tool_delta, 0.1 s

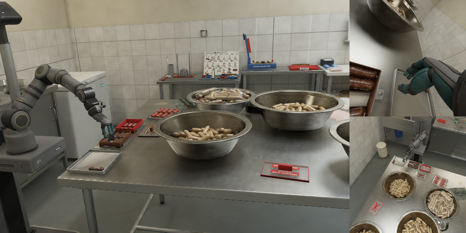R -332 493 1290, 0 100 0, 75 0 -66, 25, tips 13 21 105, 17 58 105, 3 58 106. Base. Camera 1433, -2 30 95, 100 6 0

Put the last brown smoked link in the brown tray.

R457533497499500539501t499500500i500500500m500499500 B500500500
